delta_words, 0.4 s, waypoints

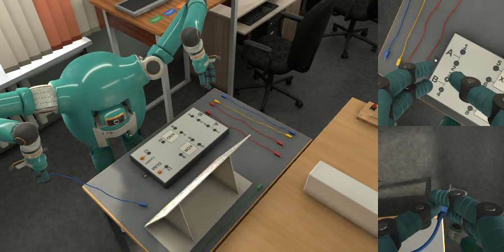R -568 929 679, -14 99 -1, -72 -9 69, 0, tips 0 -7 144, 12 -4 142, -12 12 147. L 42 828 1064, 30 95 7, -30 16 -94, 17, tips 0 18 146, 12 -17 147, -12 -17 147. Base. Camera 1109, -4 71 70, 100 5 0

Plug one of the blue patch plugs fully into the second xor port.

R away 2 tipaway 1t500507497i500500500m500483492 L right 0 close 1t500500500i500500500m500500500 B500500500
